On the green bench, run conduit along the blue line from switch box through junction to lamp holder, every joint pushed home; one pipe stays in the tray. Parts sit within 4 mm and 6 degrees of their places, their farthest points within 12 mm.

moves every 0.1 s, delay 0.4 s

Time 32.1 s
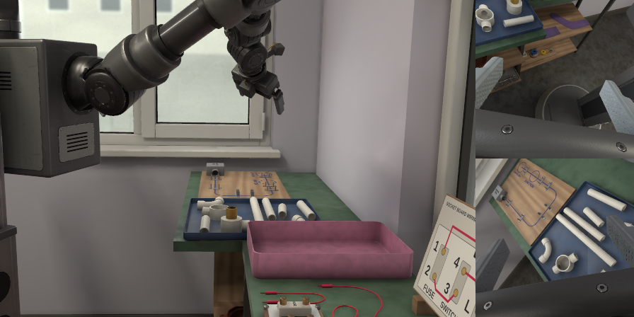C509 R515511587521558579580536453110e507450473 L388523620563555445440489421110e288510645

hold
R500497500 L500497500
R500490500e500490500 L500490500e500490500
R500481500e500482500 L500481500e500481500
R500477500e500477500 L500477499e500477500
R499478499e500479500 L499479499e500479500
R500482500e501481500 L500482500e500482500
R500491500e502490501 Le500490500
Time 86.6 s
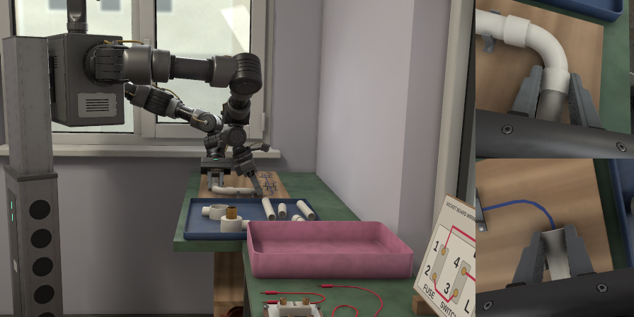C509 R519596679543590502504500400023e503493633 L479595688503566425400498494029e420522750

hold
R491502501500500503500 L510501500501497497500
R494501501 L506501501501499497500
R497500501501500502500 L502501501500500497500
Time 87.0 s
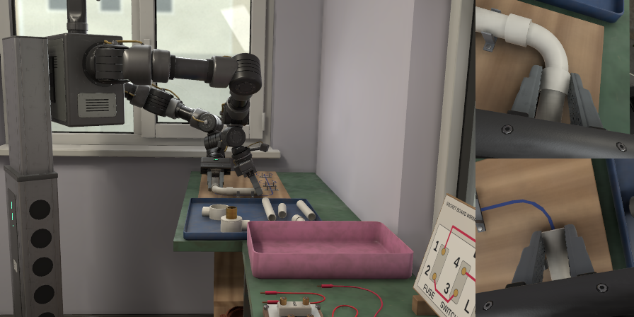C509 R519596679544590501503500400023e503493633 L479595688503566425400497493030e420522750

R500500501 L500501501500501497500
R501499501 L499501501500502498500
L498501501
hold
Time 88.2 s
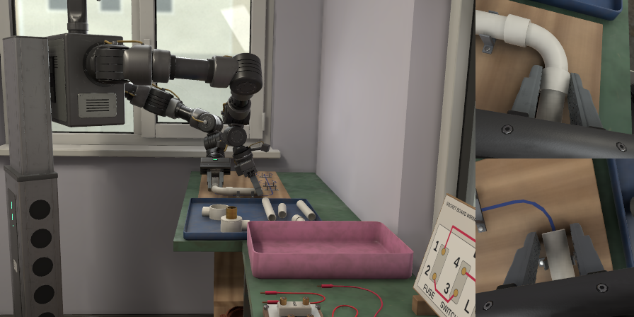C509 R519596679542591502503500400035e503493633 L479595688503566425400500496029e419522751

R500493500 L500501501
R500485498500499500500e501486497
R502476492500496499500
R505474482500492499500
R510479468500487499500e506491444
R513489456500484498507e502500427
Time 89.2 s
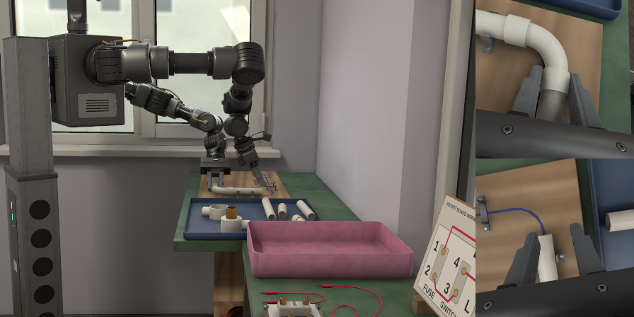C509 R521585672543590506514500401035e505486620 L479595688503566425400500496029e420522751

R515500447501480497500
R515500448501481498500
R514500449501481498500
R514500448502480498500
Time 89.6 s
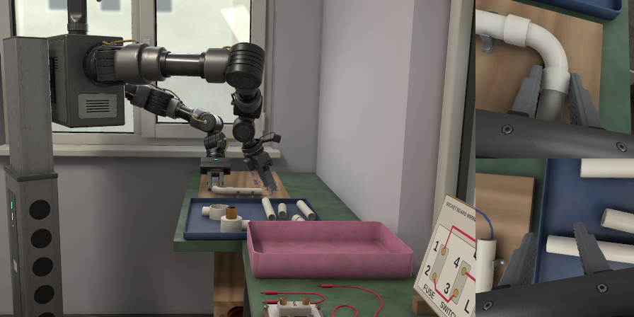C509 R528584651542589518539500408042e501488586 L479595688503567425400499496029e420522751

R514500448502480498500
R513500448502481498500
R513500449501481498500
R513501450501481498500
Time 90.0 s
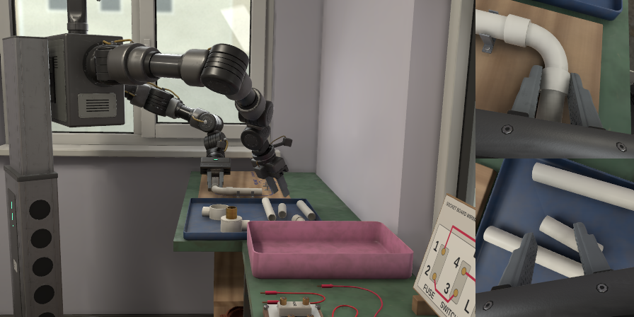C509 R535584627537587532565500424042e485491554 L479595688503567425400499496029e420522751

R512502456502483499500
R509504463502486499500
R506506473501490500500
R504507483500493500500
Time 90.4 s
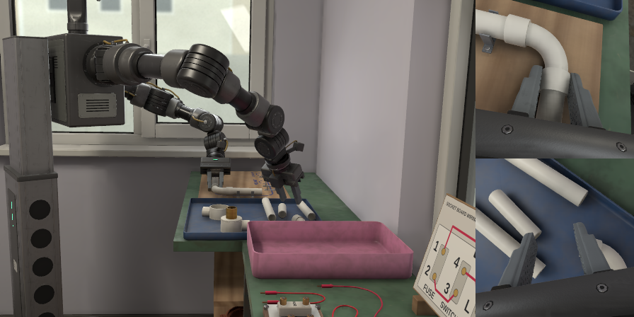C509 R540584608530585542581500441042e477491546 L479595688503567426400499496029e420522751

R502505493
hold
R500500500500500500500
hold
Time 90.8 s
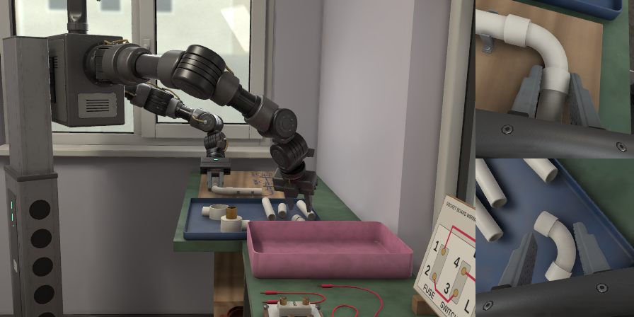C509 R544586592522584550591500459042e476492545 L479595688503567426400499496029e420522751

hold
R500504502
R499508502
R499512501
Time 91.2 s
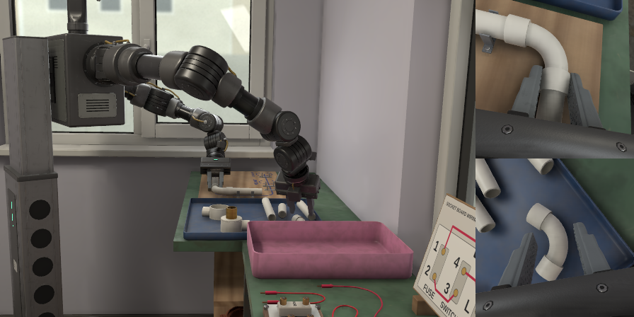C509 R544587590520584550593500462042e477492546 L479595688503567426400499496029e420522751

R499515501
R500516501
R500515501
R500512500
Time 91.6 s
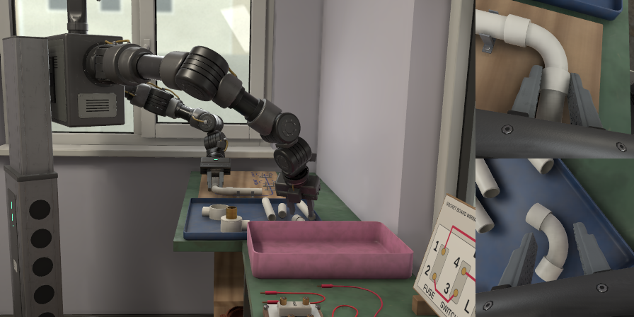C509 R544589590520584550593500462042e478493547 L479595688503567426400499496029e420522751

R500509500
hold
hold
hold
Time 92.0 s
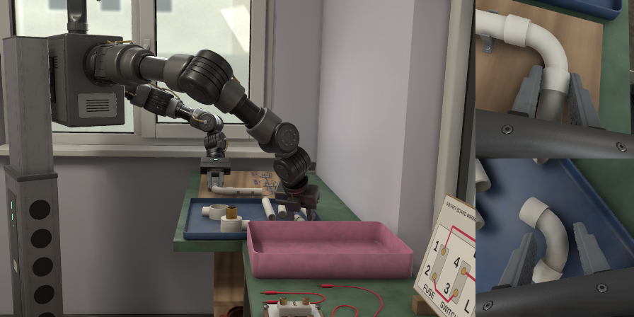C509 R544595590520584550593500462042e480495549 L479595688503567426400499496029e420522751

R500500501500500500460
R500500501500500500460
R500500500500500500460
R500499500500500500469
hold
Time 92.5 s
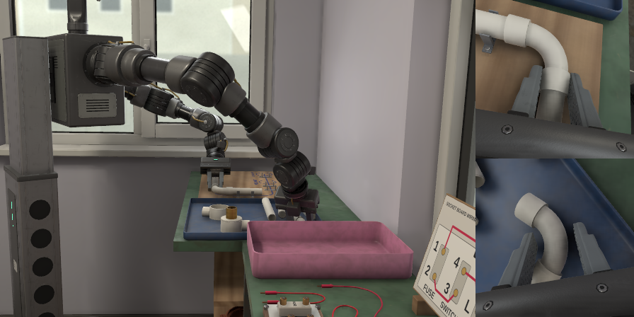C509 R544597590520584550593500462042e480496550 L479595688503567426400499496029e420522751

hold
hold
hold
hold
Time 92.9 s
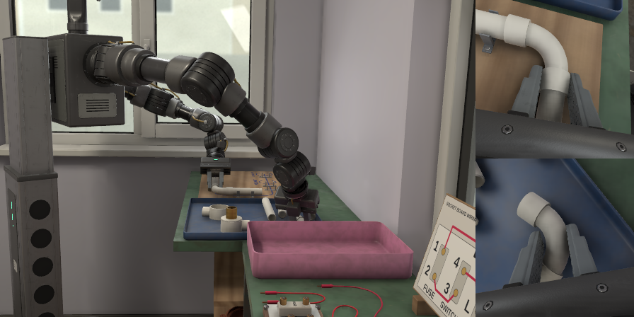C509 R544597590520584550593500462027e480496550 L479595688503567426400499496029e420522751

hold
R500493501
R500485503
R499476509500501500500
R498472517500502500500
R497477531500503500500
R497485545500505500500
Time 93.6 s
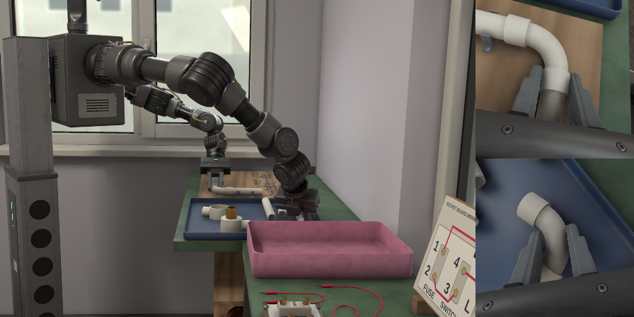C509 R544596590520584551593500462027e480496549 L479595688503567426400499496029e420522751

R496493553500506500500
R495497555500506500500
R495499556500506500500
R495500556500506500500
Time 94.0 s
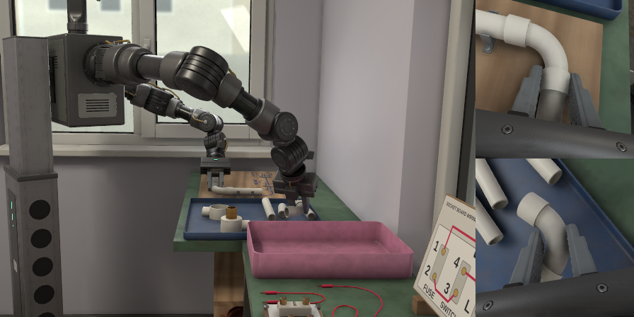C509 R543587597522584550591500459027e477493546 L479595688503567426400500496029e420522751

R495500556500506500500
R495500556500506500500
R495500555500506500500
R495500555500506500500
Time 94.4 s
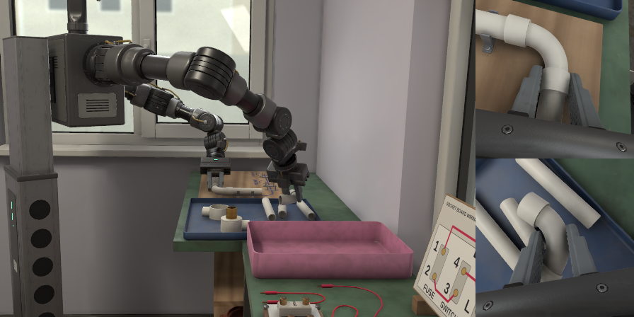C509 R541585619526584548588500452027e483493552 L479595688503567426400499496029e420522751

R495500556500506500500
R495500555500506500500e522501546
R495500554500506500500e520500548
R496500553500505500500
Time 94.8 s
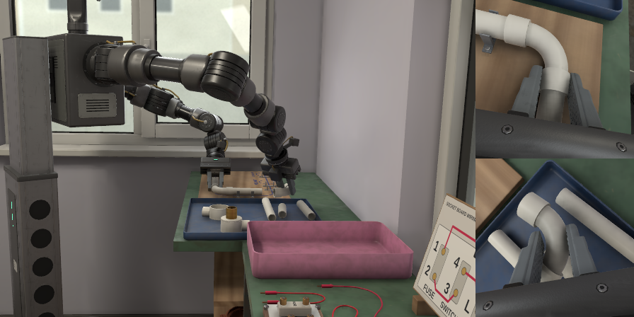C509 R539585642530584545583500444027e491495564 L479595688503567426400499496029e420522751

R496501547500505500500
R496502540500504500500
R497504530500503500500
R498505520500502500500
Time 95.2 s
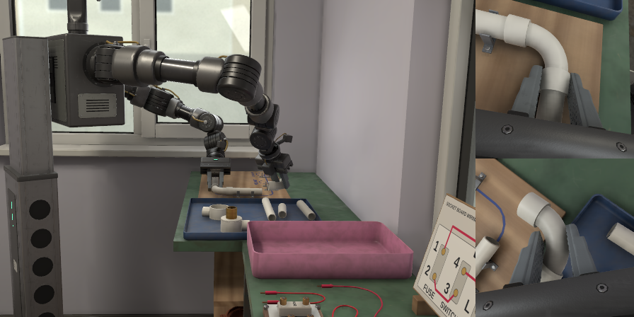C509 R537585665534584542578500437027e500496582 L479595688503567426400499496029e420522751

R499503510
hold
hold
hold
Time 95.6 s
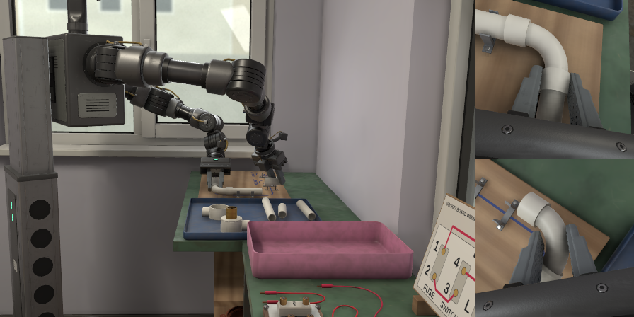C509 R535586682536584540574500433027e504498600 L479595688503567426400499496029e420522751

R500504500
R499508500500499500500
R499513500
R500515500
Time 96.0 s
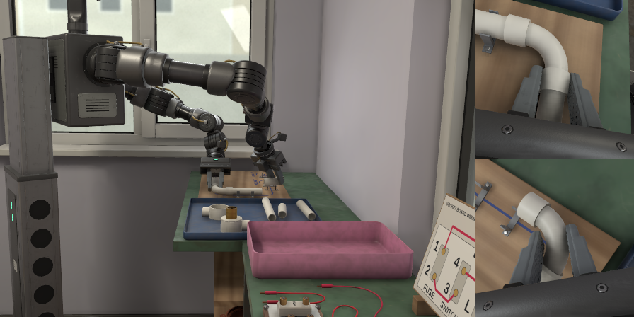C509 R535587684537584540573500432027e504499601 L479595688503567426400499496029e420522751

R500515500
R499513500
R499508500
R498504500
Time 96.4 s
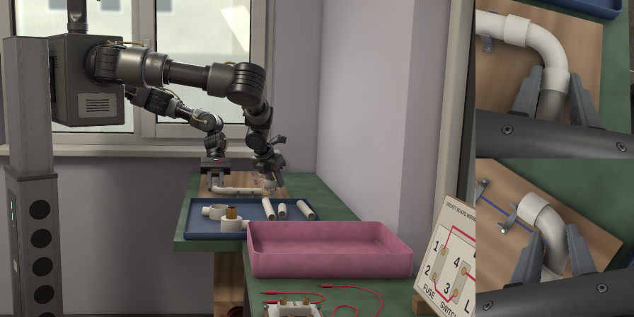C509 R535590684536584540574500433027e504500601 L479595688503567426400499496029e420522751

R497502500
R496501500
R495500500
R495500500
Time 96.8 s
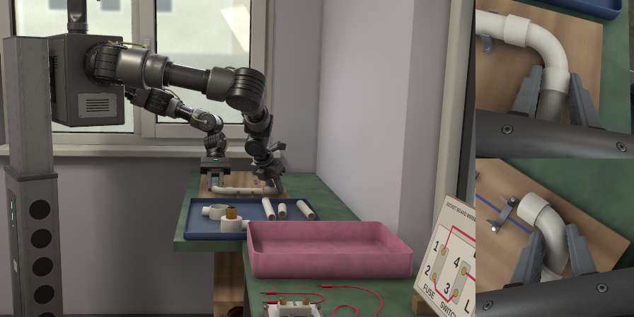C509 R534595684536584540574500433027e503504602 L479595688503567426400499496029e420522751

R495500500
R494500501
R493501501 L501501501
R493501501 L503501501500499500500
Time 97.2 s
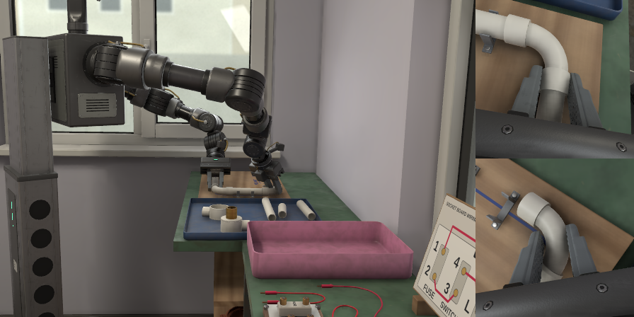C509 R533595683536584541574500433027e503504601 L479595688503567426400499496029e420522751

R492501500 L504501501500498499500
R491502500 L506501501501497499500
R490503500500499502500 L508501501501496499500
R489503501 L509501501500495499500
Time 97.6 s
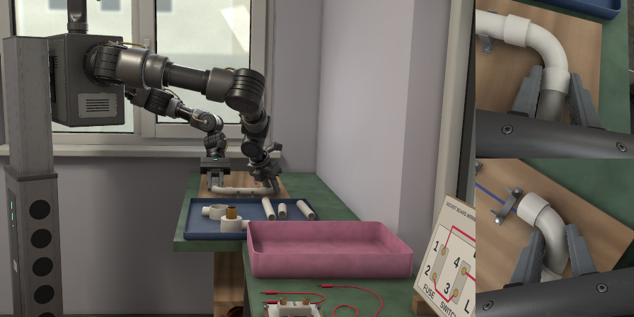C509 R531595683537584540574500433027e503504601 L479595688502567425400499496029e420522751

R489503500 L510501501500495499500
R489504500500500502500 L511501501501494498500
R488504501 L512501501501494498500
R487504501 L513501501501494498500
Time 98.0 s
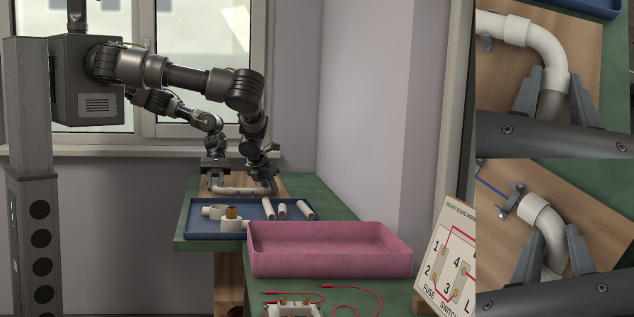C509 R529595683537584541574500433027e503504601 L479595688503567425400499495029e420522750

R487504501499499503500 L514501501501494498500
hold
hold
R491503501 L510501501501497497500
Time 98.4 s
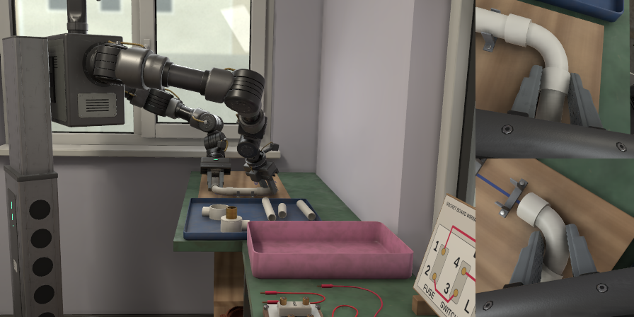C509 R529595683538583541574500432027e503505600 L479595688503566425400498494029e420522750

R494502501499499502500 L506501501501499497500
R497501501 L502501501500501497500
R500501501499500501500 L499501501500502498500
R501501501 L498501501
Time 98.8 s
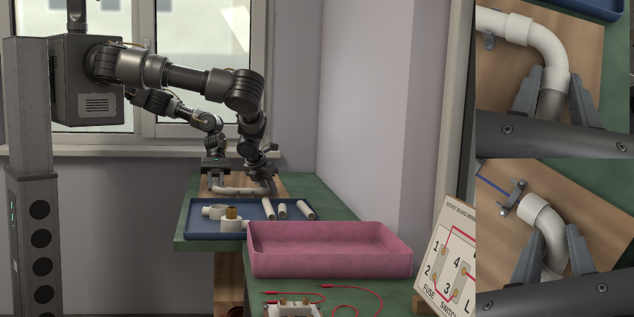C509 R529595683538583541574500432027e503505600 L479595688503567425400497493030e420522750

hold
L498501501501501500500
hold
R500501501 L500501501
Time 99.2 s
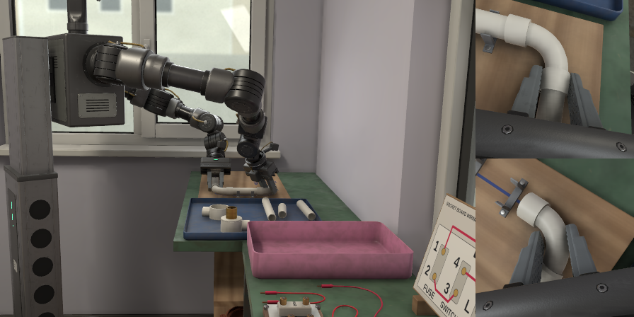C509 R529595683537584541574500433026e503505600 L479595688503566425400500495029e419522751

R499501501 L501501501500499500500
R499501501500500501500
hold
L500501501501500500500
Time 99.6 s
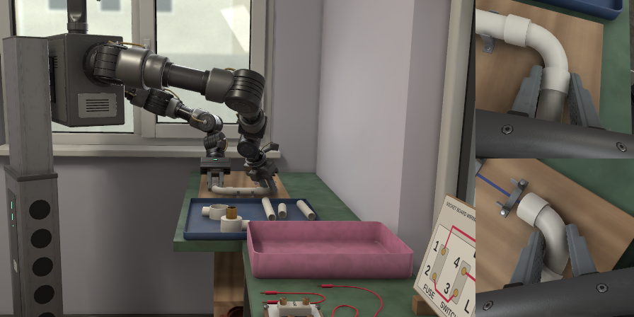C509 R529595683537584540574500432026e503505600 L479595688503567426400500495029e419522752

R500501500500500500512 L500501501501501500517
hold
hold
L499500500500500500500
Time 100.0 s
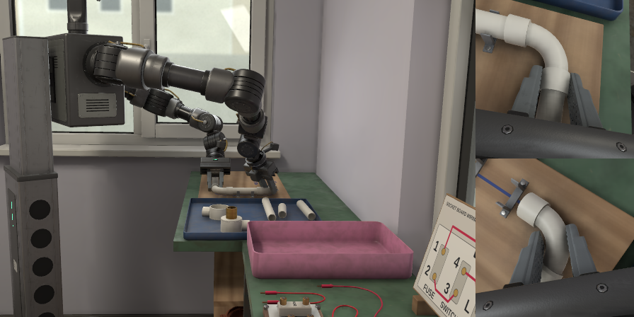C509 R529595683537584541574500433026e503505600 L479595688504567425400500495029e419522752

hold
hold
L500500500
hold
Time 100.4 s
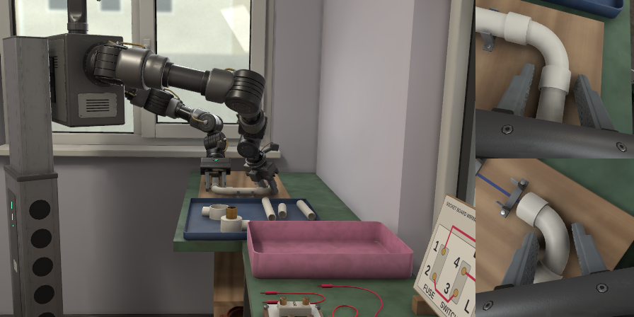C509 R529596683537584541574500433038e503505600 L479596688503567426400500496046e419522751

hold
hold
R500493500e502491501 L500493501
R501485499e502487498 L501485502
R503478496501497499500 L504478505500497500500
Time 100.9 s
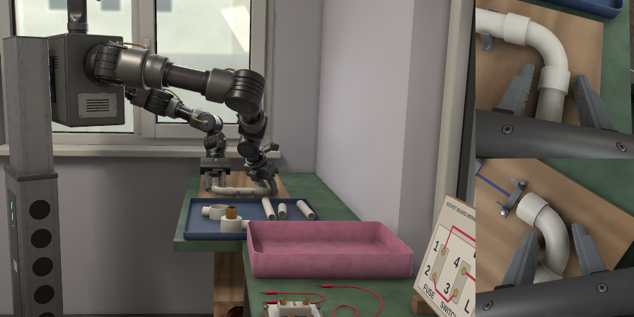C509 R529596683537584541574500433038e503505600 L479596688503567426400500496046e419522751

R506476491501493499500 L507475509499493500500
R510479483503488498500 L512477514499488500500
R514485478505484497492 L516482521499484500486
R517493473506482496500 L520489525498481500500
R517498472506481496500 L521495527498481499500
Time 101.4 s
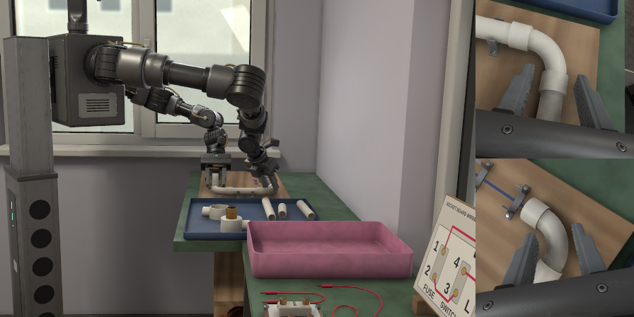C509 R529591683537583541575500434038e503501599 L480591689504567426400500494046e419519755

R517500472506481497500 L522499529498481499500
R517500472506482498500 L522500530498481499500
R517501472506482498500 L522500530498480499500
R516502472506482498500 L522500530499480499500
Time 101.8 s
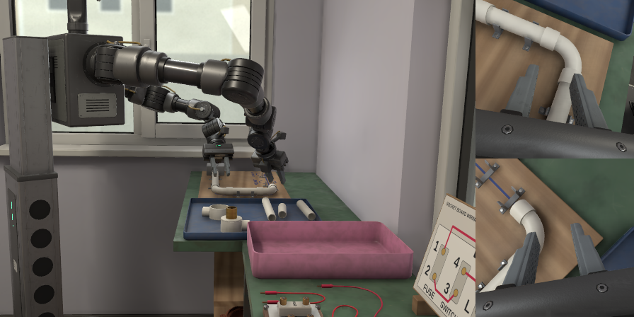C509 R535584673529579555588500453030e499498581 L487583698522565428405499470032e412521767

R516502471506481499500 L521500530499481499500
R515503472507482500500 L521500530499481499500
R513504475506484500500 L522500531499481499500
R510505480505487500500 L521500530499481499500
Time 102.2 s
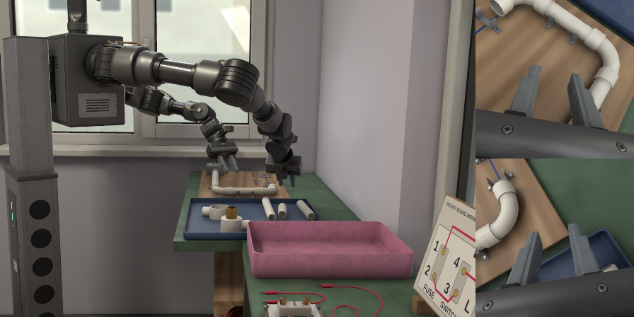C509 R542584663517574566597500475030e497499575 L495583709540564434414500448032e408524771

R507505486504490500500 L521500531499480498500e493511501
R503506491502493500500 L520500531499480498500e494511500
R501503497501496500500 L520500531500480499500e497509497
L520499532500481499500
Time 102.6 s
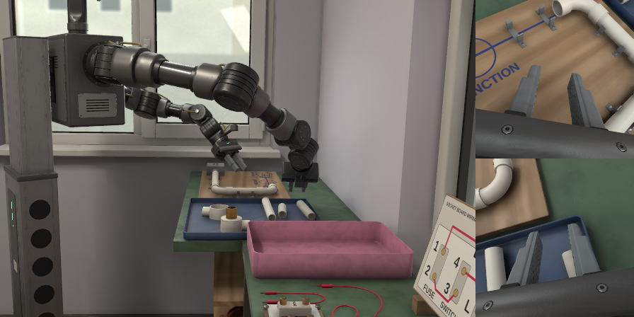C509 R548586651500567574600500499030e497502577 L503583722557562446431499427032e404527774

L520500531500481498500
R500500500 L520501531500481498500
L519501531500480498500
L518502530500481498500
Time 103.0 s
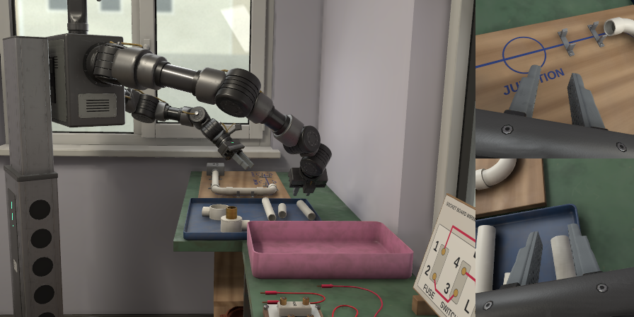C509 R550587647492564576599500511030e498505581 L513583736572561466457500410032e403531773

L516504527500483499500
L514504523500486499500
L509505516500489499500
L506505510500492499500
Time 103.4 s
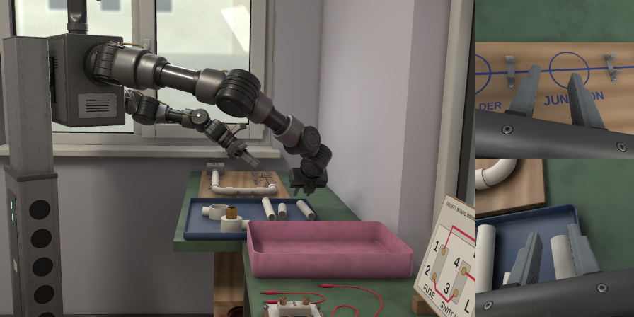C509 R550588647492564576599500511030e498505581 L521583749580559486483500401032e404533769

L502504505
hold
hold
hold
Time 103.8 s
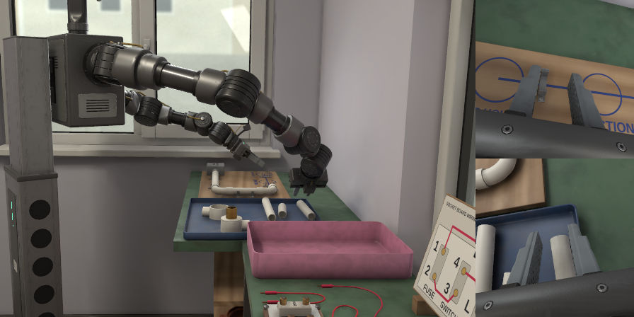C509 R551588647492564576599500511030e498505581 L525585757582558500500500400032e407533766

R499503501
R499507502
R499511501
R499511500
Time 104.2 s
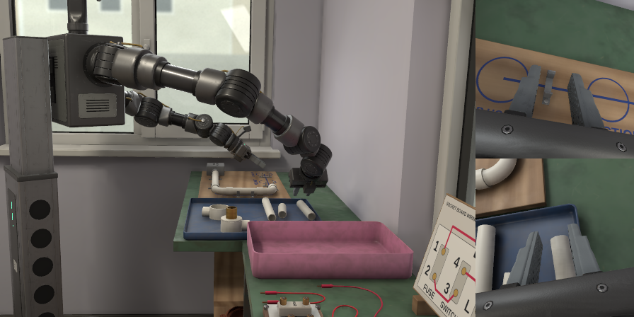C509 R550588647492564576599500511030e498505581 L526586759582557503504500400032e407533764

R499511500
R500507500
R498504500
R496501500
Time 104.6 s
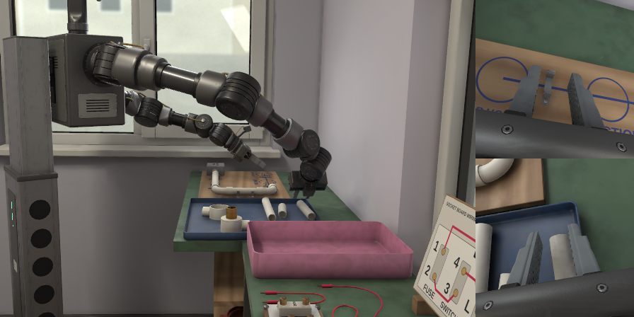C509 R550591648492564576599500511030e498507582 L526586758582557503504500400032e407533764

R494500500
R493499499
R493499499
R495500499
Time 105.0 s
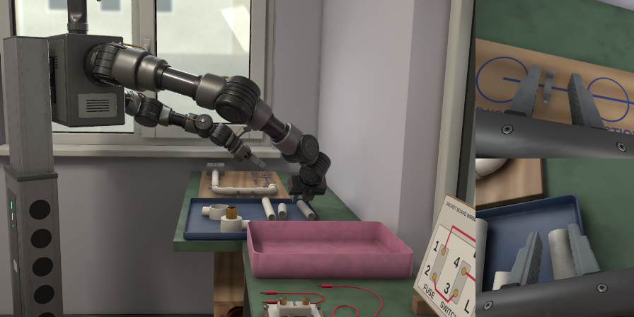C509 R550593648492564576599500511030e498510583 L526586758582557503504500400032e407533764

R497500500
hold
hold
hold
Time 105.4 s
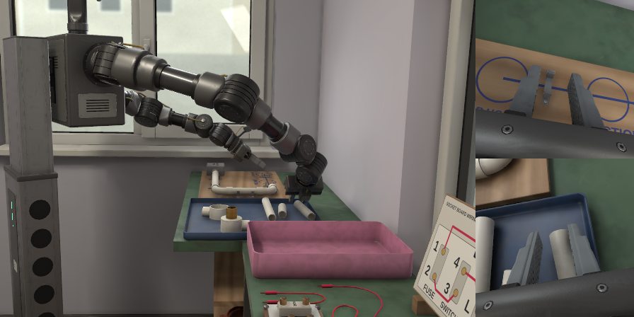C509 R547593647492564576599500511030e497508581 L526586758582557503504500400032e407533764

R500500500500498500500 L500504501
R501502500500496500500 L500510501
R503504500500495500500 L500516501
R503507500500494500500 L500518501
R502508500 L500516501501499500500
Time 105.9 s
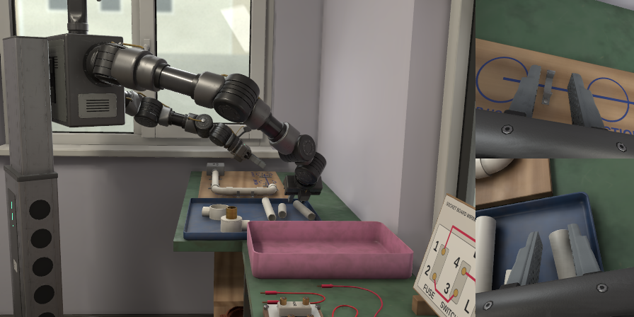C509 R547593647492564576599500511030e497508580 L526586758582557503504500400032e407533764

R500509501500498500500 L500511500
R499506500
hold
hold
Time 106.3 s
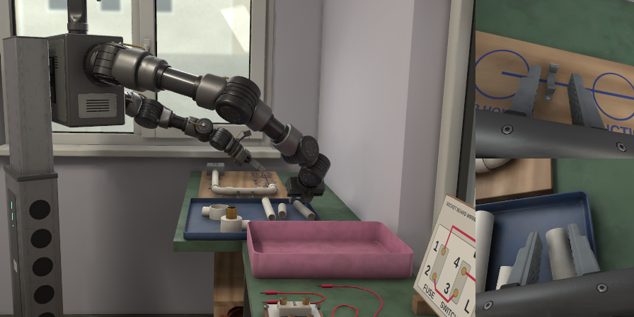C509 R548595647487564576598500517030e498510585 L526591759582558503504500400032e408535761

R500499500500500500469 L499501501500500500468
hold
L500500500
hold
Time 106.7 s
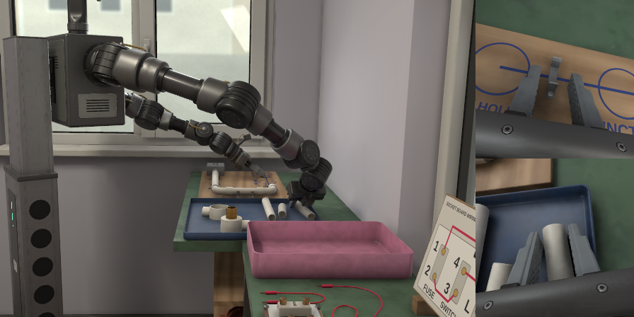C509 R548597647485564575598500519030e498513588 L526594759582557504504500400032e409536759

hold
hold
hold
hold
